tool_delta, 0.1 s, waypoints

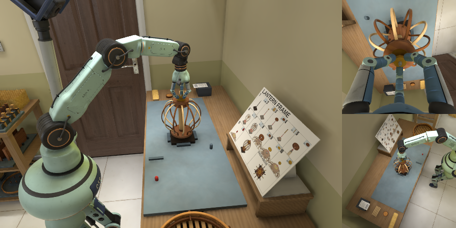R 31 549 1094, 0 100 2, -79 -2 62, 23, tips 0 -17 146, 18 11 146, -18 12 146. Base. Camera 851, -2 52 86, 100 5 0

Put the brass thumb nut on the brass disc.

R504502502502498610485t499513494i478493489m522488487 B500500500
